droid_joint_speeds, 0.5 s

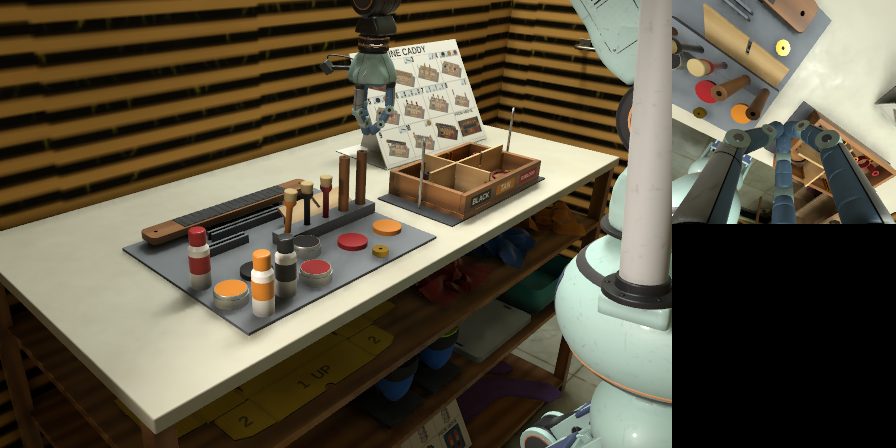R joints -1 27 91 0 54 84, 521 12 180, 1 0 -100, 12 -99 0, 0, tips 0 -9 147, 7 4 147, -6 3 147. Torso joints 271. Base. Camera -285 911 527, 64 -64 -43, -70 -71 2

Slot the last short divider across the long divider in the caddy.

[0.09, 0.14, -0.17, 0.22, 0.13, -0.16, 0.85, 0.000, -0.029, -0.001, 0.031, 0.017, -0.001, -0.033, 0.021, 0.001, 0.000, 0.000, 0.000, 0.000]
